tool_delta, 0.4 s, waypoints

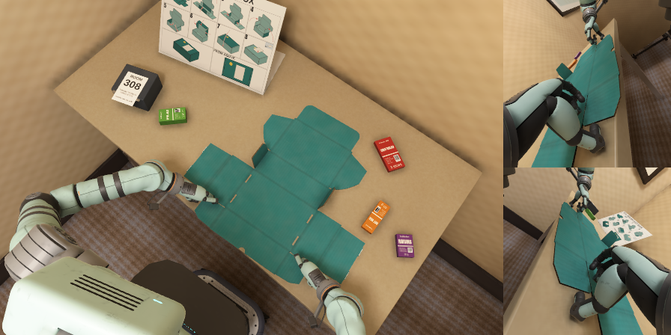R 135 1139 133, -14 96 24, -48 -28 83, 28, tips 12 11 90, 13 68 91, 5 37 63. L -151 1139 334, 27 96 -5, -95 27 17, 28, tips 13 -11 90, 13 -68 91, 5 -37 63. Base. Camera 1144, -1 93 37, 100 1 0

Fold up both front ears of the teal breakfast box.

R504508504500500500501t501500500i500500500m499500499 L505492504500500500501t500500500i500500500m499500499 B500500500
